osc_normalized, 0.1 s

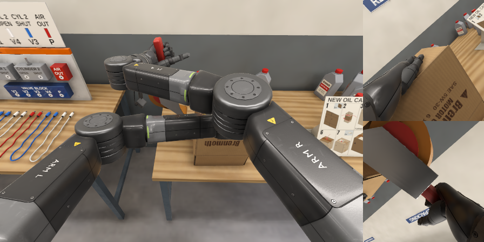R 625 -3 1249, 30 -95 7, 93 28 -23, 11, tips 4 14 126, 20 41 65, 5 40 65, -10 34 62, -20 33 60. L 552 -198 1034, 39 -17 -91, -83 36 -42, 30, tips 56 -104 74, 27 -144 97, 4 -154 101, -18 -145 97, -40 -123 85. Base. Head 0 43. Camera 75 1 1482, 72 0 -69, 0 -100 0

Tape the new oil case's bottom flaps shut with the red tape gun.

[0.008, -0.040, -0.006, 0.003, -0.016, 0.043, 1.00, 0.000, 0.000, 0.000, 0.000, 0.000, 0.000, 0.000, 0.000, 0.000, 0.000, 0.000, 0.000, 0.000, 0.000, 0.000, 0.000, 0.000, 0.000, 0.000, 0.000, 0.000, 0.45, 0.000, 0.000, 0.000, 0.000, 0.000, 0.000, 0.000, 0.000, 0.000, 0.000, 0.000, 0.000, 0.000, 0.000, 0.000, 0.000, 0.000, 0.000, 0.000, 0.000]
